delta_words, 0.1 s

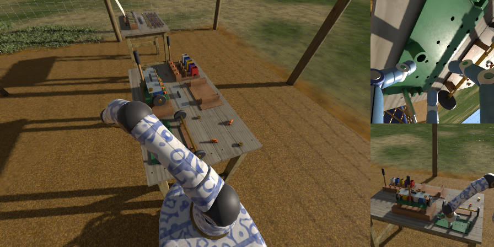R -208 692 484, 56 82 14, 79 -57 21, 55, tips 0 -36 147, 31 18 147, -30 18 147. Base. Camera 781, 0 77 64, 100 0 0

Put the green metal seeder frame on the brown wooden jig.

R left 1 down 12 away 4 tipaway 0 open 1t500500500i500500499m500500499 B500500500
